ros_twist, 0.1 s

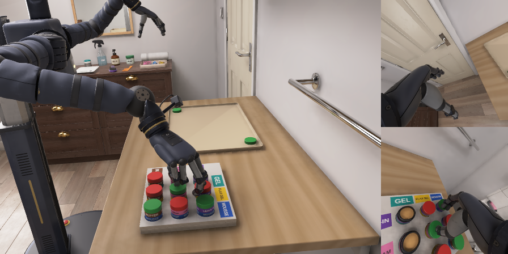R 349 -676 71, 4 -7 -100, 49 -87 8, 50, tips 14 14 124, 24 79 125, 7 79 125, -10 40 66, -22 39 59. L 494 270 320, 0 0 -100, -100 0 0, 96, tips 15 12 123, 21 -106 124, 4 -106 125, -13 -107 122, -28 -104 102. Base. Camera 183 -1261 467, 28 88 -38, 95 -32 -6

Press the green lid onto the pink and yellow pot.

right_twist: {linear: {x: -0.009, y: 0.001, z: -0.053}, angular: {x: 0.00, y: 0.00, z: 0.00}}
right_gripper: {position: 0.050}
right_thumb: {thumb_x: 0.000, thumb_y: 0.000, thumb_z: 0.000}
right_index: {index_x: 0.000, index_y: 0.000, index_z: 0.000}
right_middle: {middle_x: 0.000, middle_y: 0.000, middle_z: 0.000}
right_ring: {ring_x: 0.000, ring_y: 0.000, ring_z: 0.000}
right_little: {little_x: 0.000, little_y: 0.000, little_z: 0.000}
left_twist: {linear: {x: 0.000, y: 0.000, z: 0.000}, angular: {x: 0.00, y: 0.00, z: 0.00}}
left_gripper: {position: 0.096}
left_thumb: {thumb_x: 0.000, thumb_y: 0.000, thumb_z: 0.000}
left_index: {index_x: 0.000, index_y: 0.000, index_z: 0.000}
left_middle: {middle_x: 0.000, middle_y: 0.000, middle_z: 0.000}
left_ring: {ring_x: 0.000, ring_y: 0.000, ring_z: 0.000}
left_little: {little_x: 0.000, little_y: 0.000, little_z: 0.000}
cmd_vel: {linear: {x: 0.000, y: 0.000}, angular: {z: 0.00}}
